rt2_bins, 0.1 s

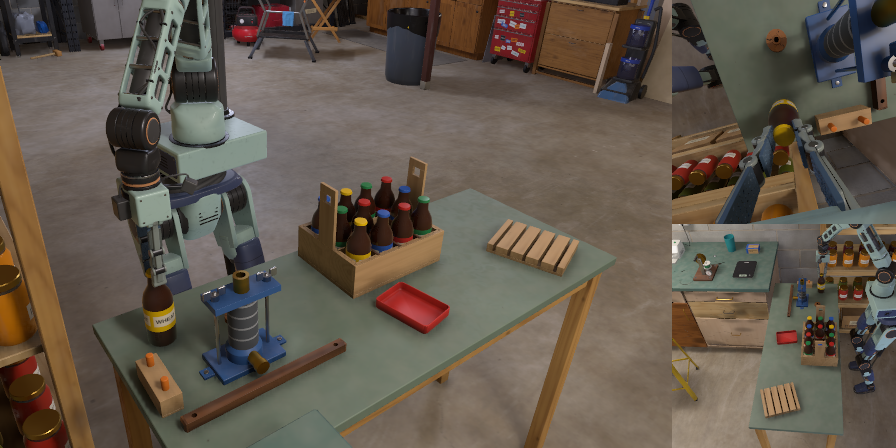R 367 -329 171, 0 0 -100, 99 -13 0, 28. Base. Camera 1206 -728 779, -60 64 -49, 71 70 5

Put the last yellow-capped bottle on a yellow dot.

0 129 129 144 127 128 128 255 128 128 128
